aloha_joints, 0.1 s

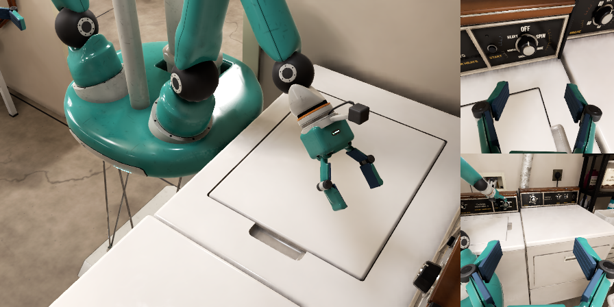R joints 6 -9 135 73 71 52, 340 -63 1214, 20 98 -8, 98 -19 4, 96. L joints 71 -15 128 36 -6 141, 194 657 1083, 26 75 -60, 96 -29 4, 78. Torso joints 537. Camera 773 812 1715, -59 -42 -69, -58 81 0
[1.233, -0.267, 2.235, 0.635, -0.103, 2.465, 0.81, 0.112, -0.153, 2.351, 1.275, 1.246, 0.901, 1.00, 0.537]

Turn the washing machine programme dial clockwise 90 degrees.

[1.160, -0.135, 2.284, 0.544, -0.432, 2.617, 0.81, 0.112, -0.153, 2.351, 1.275, 1.246, 0.901, 1.00, 0.537]
